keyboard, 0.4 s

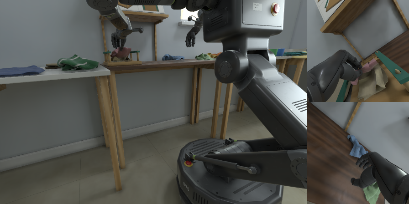R 303 -55 1258, -1 100 0, -42 0 91, 47, tips 15 16 125, 21 78 126, 4 78 125, -13 78 122, -28 80 109. L -212 -41 1010, -24 81 54, 33 59 -74, 0, tips 15 -36 124, 23 -50 125, 5 -52 125, -12 -47 122, -28 -49 110. Base. Camera 848, -1 32 95, 100 3 0

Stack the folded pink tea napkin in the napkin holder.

R> x1 L> d7 f19 s16
